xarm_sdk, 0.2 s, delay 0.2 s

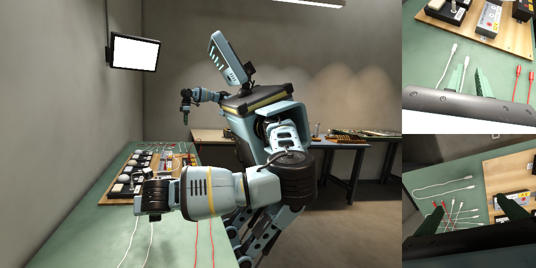R 354 -507 219, 0 0 -100, 0 100 0, 110. L 507 335 63, 10 -76 -64, -99 -13 0, 27. Base. Camera 454 924 443, -15 -97 -21, -99 14 5
right.set_servo_cartesian([353.9, -506.6, 218.8, 180.0, 0.0, -179.9])
right.set_gripper_position(850)
left.set_servo_cartesian([507.0, 335.4, 62.6, -179.6, -50.1, -82.9])
left.set_gripper_position(206)
base.move(0.0, 0.0, 0.0)

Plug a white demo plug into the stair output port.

right.set_servo_cartesian([353.8, -506.5, 218.8, 180.0, 0.0, -179.9])
left.set_servo_cartesian([509.1, 327.9, 59.3, -179.5, -50.3, -83.1])
base.move(0.1, 0.0, 0.0)
